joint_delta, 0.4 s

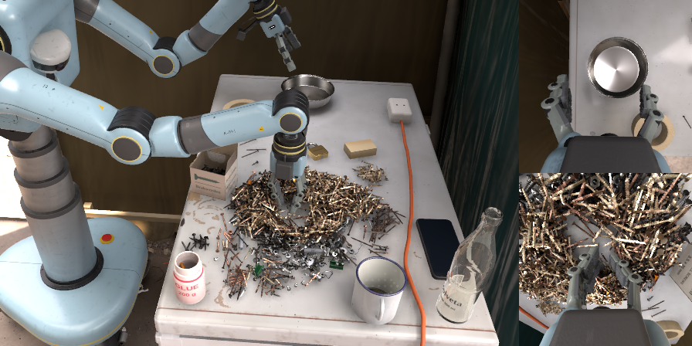R joints 66 0 49 0 -108 102, 675 -242 9, 2 0 -100, -98 21 -1, 21. L joints 53 0 90 0 -106 0, 675 241 110, 51 1 -86, 0 -100 0, 104. Torso joints 309. Camera 660 -1059 743, -4 78 -63, 100 7 2

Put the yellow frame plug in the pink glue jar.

R499493498499501505499 L500500499500500500500
